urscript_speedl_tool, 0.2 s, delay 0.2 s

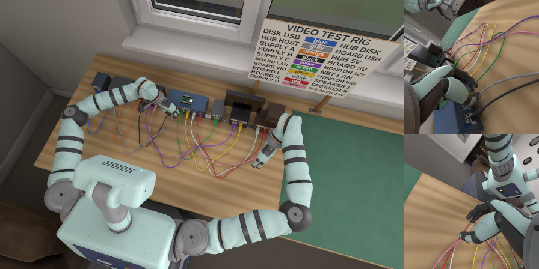R 224 889 247, 0 100 0, -74 0 -67, 30, tips 13 18 104, 20 60 105, 6 61 105. L -156 980 502, 1 100 4, -95 0 30, 9, tips 13 -29 103, 20 -52 105, 5 -51 105. Base. Camera 1792, -1 93 38, 100 1 0

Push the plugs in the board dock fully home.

speedl(in_tool([0.000, 0.000, 0.000, 0.00, 0.00, 0.00]), a=5) # right
rq_move(160) # right
set_thumb([0.000, 0.000, 0.000]) # right
set_index([0.000, 0.000, 0.000]) # right
set_middle([0.000, 0.000, 0.000]) # right
speedl(in_tool([-0.001, 0.002, 0.032, 0.00, 0.00, 0.00]), a=5) # left
rq_move(213) # left
set_thumb([0.000, 0.000, 0.000]) # left
set_index([0.000, 0.000, 0.000]) # left
set_middle([0.000, 0.000, 0.000]) # left
set_base([0.000, 0.000, 0.00])
